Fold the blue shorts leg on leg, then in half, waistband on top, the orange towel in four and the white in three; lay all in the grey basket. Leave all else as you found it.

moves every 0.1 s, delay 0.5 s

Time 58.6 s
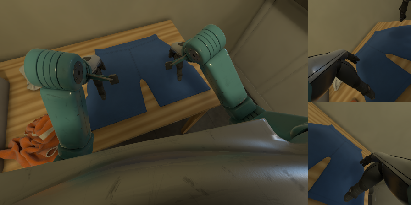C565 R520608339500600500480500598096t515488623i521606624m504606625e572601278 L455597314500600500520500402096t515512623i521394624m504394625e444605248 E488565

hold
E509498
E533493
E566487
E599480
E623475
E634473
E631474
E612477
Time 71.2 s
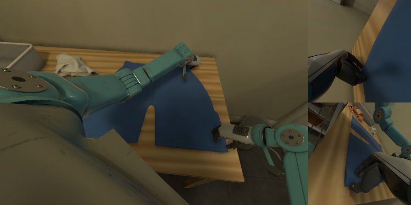C554 R561628295500600507418495556028t515512624i521555626m504554625e578599213 L546628401485587548407504464016t514470624i521431625m504447626e474585327 E543555

Rt502531493i498480492m500494495 Lt500495500m500501500
Rt503531492i498479491m501491496 Lt500495500i501506500
Ri498484493m501492498 Lt500495500i501507500
Rt502521493 Lt500495500
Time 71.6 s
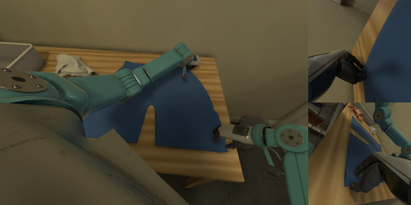C554 R561628295499600508418495556024t515513624i521556625m504549626e578599213 L546628401485586548407504464008t515466624i521434626m504452626e474585327 E543555

Rt502523492i497483491m499492496 Lt500494500i500509499
Rt503525491m498493496 Lt500493499i500510498
L497506499i500510498
R501502500t503526491 L497505499t500494499i500510498
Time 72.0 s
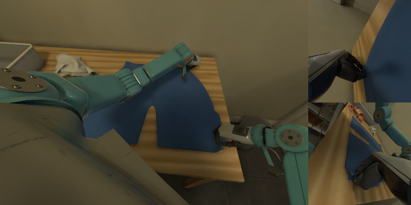C554 R561628295500600507418495557001t515530622i522546623m505546623e578599213 L546627401485586548407504464001t515461625i521438626m504453626e474585327 E543555

R501501500 L497504500t500496499i500506498m500502499
L498504500t501485495i499513495m500506497
Lt503472489i498521492m501509495
R500501499 Lt504464484i497524489m501510493
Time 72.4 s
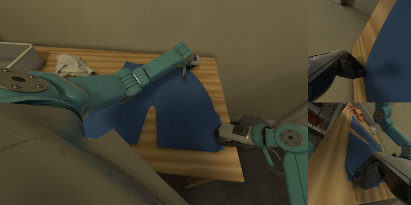C554 R561628295500600507418495556000t515529623i521544624m506545624e578599213 L546627401485586548407504464000t515458625i521443627m504452626e474585327 E543555

R500500499 L499502500
Lm500508495
hold
hold
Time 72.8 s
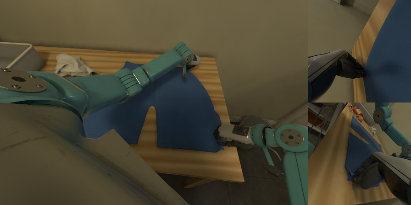C554 R561628295500600507418496557000t515530623i521545624m506545624e578599213 L546627401484587548407503464000t515460626i522446626m504454626e474585327 E543555

R501500500 L499502499t503467485m501505497
R500497500 L499500499
R499495500e506496500 L498497500
R499494500e509494500 L498495500
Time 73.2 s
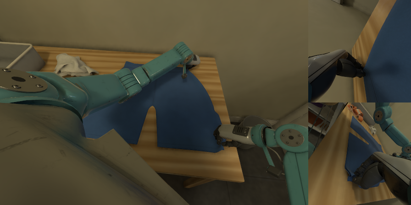C554 R561628295500600507418496556000t515530623i521545624m507545624e578599212 L545627401484587548407503463000t516457626i522445627m504457623e474585327 E543555

R499494500e508495500 L498494501t502475490i497520492m501501500
R498494501e504497501 L498494501t501483494i498515495m500499501
R498494500 L498494501
L499496500
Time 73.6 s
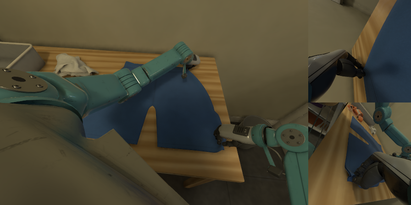C554 R561627295500600507418496556000t515530623i521545624m507545624e578599212 L545627400484587547407503464000t516457625i522445627m504459622e473585327 E543555

R500499500
hold
hold
hold
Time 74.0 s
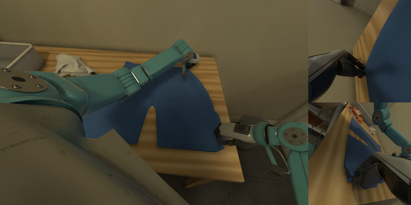C554 R560624295500600507418496556000t515530623i521544624m507545624e581597213 L544624401484587547407503464000t514455625i524446627m504458623e472584327 E543555

hold
R496491501 L499497500
R492481502 L498494500
R488472502 L496491500
R485468503e506490512 L495489500
R482465504e510485515 L495488500
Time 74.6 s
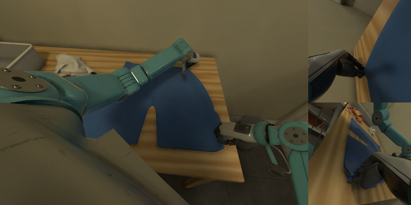C554 R561624295500600507418496556000t515530623i521544624m507545624e581597213 L544624401484587547407502463000t514455625i523446627m504458623e472584327 E543555

R481464504e513481516 L495488501
R480466504e515478516 L495488501
R480469504e515477515 L495489500
R479472503502501500500e508483514 L495490500500500498500
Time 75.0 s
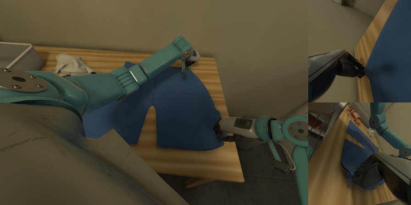C554 R557615295500600507418496557000t515530623i521544624m507545624e582595215 L543621401484587547407502463000t514455625i523446627m504458623e471584328 E543555

R478474503504502499500e505485512 L494492500501499496500
R475475504505502498500e504484513 L494492500501499495500
R474475504506502498500e499486516 L494492500501499495500
R473477504505502498500 L493492500501499495500
